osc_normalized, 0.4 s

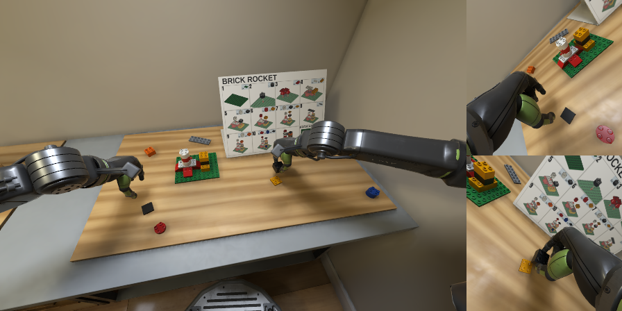R 478 -170 83, -1 0 -100, 96 26 -1, 13, tips 15 27 124, 15 67 125, 6 43 70, -10 41 62, -21 40 56. L 397 266 103, -1 0 -100, -100 1 1, 28, tips 15 -17 124, 15 -77 125, 6 -43 74, -10 -40 66, -22 -39 59. Base. Head -2 46. Camera 102 -2 524, 69 -2 -72, -3 -100 0

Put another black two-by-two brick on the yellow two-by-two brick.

[0.132, 0.539, 0.078, -0.005, -0.006, -0.063, 0.99, 0.000, 0.000, 0.000, 0.000, 0.000, 0.000, 0.001, 0.000, -0.020, 0.000, 0.003, -0.017, -0.003, 0.000, -0.013, 0.002, 0.002, -0.002, 0.000, 0.000, 0.000, 0.41, 0.000, 0.000, 0.000, 0.000, 0.000, 0.000, 0.000, 0.000, 0.000, 0.000, 0.000, 0.000, 0.000, 0.000, 0.000, 0.000, 0.000, 0.000, 0.000, 0.000]
